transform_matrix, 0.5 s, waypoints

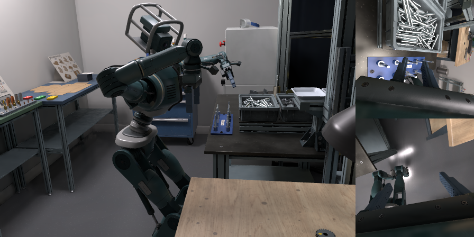R 309 -368 1098, 0 0 -100, 0 -100 0, 110. L 366 438 1013, 41 -61 -67, -7 -76 65, 32. Base. Camera 576 -1472 1410, -27 91 -30, 96 27 -4
right matrix: 1.000 0.000 0.000 0.309 0.000 -1.000 -0.002 -0.368 0.000 0.002 -1.000 1.098; gripper: 0.110
left matrix: 0.908 -0.074 0.412 0.366 0.216 -0.760 -0.612 0.438 0.359 0.645 -0.675 1.013; gripper: 0.032
base: 0.000 0.000 0.000

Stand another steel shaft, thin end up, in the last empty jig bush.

right matrix: 1.000 0.000 0.000 0.309 0.000 -1.000 -0.001 -0.368 0.000 0.001 -1.000 1.098
left matrix: 0.593 0.780 0.199 0.449 0.769 -0.475 -0.428 0.408 -0.239 0.407 -0.882 1.024
